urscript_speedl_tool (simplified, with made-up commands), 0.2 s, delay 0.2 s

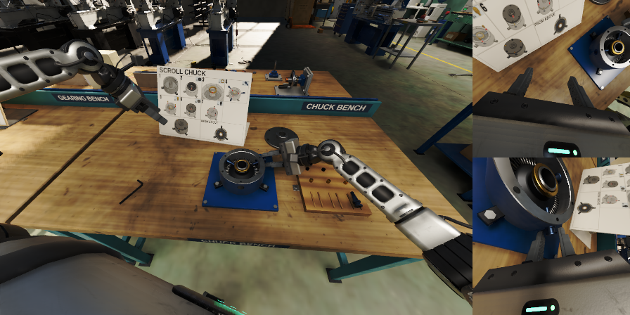R 112 428 389, -73 57 39, -29 -76 58, 28. L -255 285 459, 42 86 28, 56 0 -83, 70. Base. Head 19 47. Camera 494, 0 73 68, 100 0 0

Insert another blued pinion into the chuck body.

right: speedl(in_tool([-0.017, -0.001, -0.002, 0.00, 0.00, 0.00]), a=5)
right: rq_move(190)
left: speedl(in_tool([0.000, 0.000, 0.000, 0.00, 0.00, 0.00]), a=5)
left: rq_move(93)
set_base([0.000, 0.000, 0.00])
set_head([0.00, 0.00])
